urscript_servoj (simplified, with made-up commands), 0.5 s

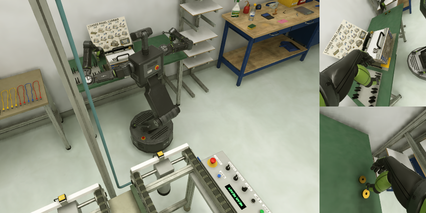R joints 129 105 -127 95 55 -65 45, 367 -651 928, 0 -1 -100, 69 -73 0, 47, tips 15 16 124, 21 77 125, 4 77 125, -13 77 122, -27 80 109. L joints 72 69 -25 114 116 -100 -12, 340 273 1165, 1 0 -100, -43 90 0, 50, tips 15 -15 124, 21 -79 125, 4 -79 125, -13 -80 121, -28 -81 110. Torso joints 408. Base. Camera -1396 1066 2442, 52 -45 -73, -66 -75 -1
right: servoj([2.2590, 1.8312, -2.2139, 1.6655, 0.9568, -1.1343, 0.7913])
right: rq_move(131)
right: set_thumb([0.015, 0.016, 0.124])
right: set_index([0.021, 0.077, 0.125])
right: set_middle([0.004, 0.077, 0.125])
right: set_ring([-0.013, 0.077, 0.122])
right: set_little([-0.027, 0.080, 0.109])
left: servoj([1.2594, 1.2063, -0.4434, 1.9929, 2.0329, -1.7387, -0.2031])
left: rq_move(123)
left: set_thumb([0.015, -0.015, 0.124])
left: set_index([0.021, -0.079, 0.125])
left: set_middle([0.004, -0.079, 0.125])
left: set_ring([-0.013, -0.080, 0.121])
left: set_little([-0.028, -0.081, 0.110])
set_torso([0.408])
set_base([0.000, 0.000, 0.0000])

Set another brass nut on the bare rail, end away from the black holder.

right: servoj([2.1920, 1.8231, -2.2020, 1.6549, 0.9650, -1.0765, 0.8064])
right: set_thumb([0.015, 0.015, 0.125])
right: set_middle([0.004, 0.078, 0.125])
right: set_ring([-0.013, 0.078, 0.122])
left: set_thumb([0.015, -0.014, 0.124])
left: set_ring([-0.012, -0.080, 0.121])
set_base([0.000, 0.000, 0.0004])
